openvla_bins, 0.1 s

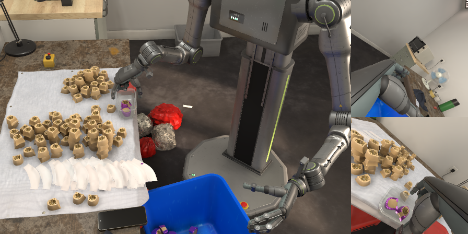R -219 -94 1793, -4 71 70, -99 4 -9, 69, tips 18 -4 148, 18 115 149, 7 52 89, -12 48 79, -25 47 71. L 231 270 1242, -100 3 3, 0 -71 70, 114, tips 18 13 147, 25 -124 148, 5 -124 149, -15 -125 145, -33 -123 122. Camera 1915, 3 -76 -65

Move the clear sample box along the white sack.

128 132 131 128 128 128 153 128 128 128 128 128 128 128 128 128 128 128 128 128 128 128 128 128 128 128 128 128 255 128 128 128 128 128 128 128 128 128 128 128 128 128 128 128
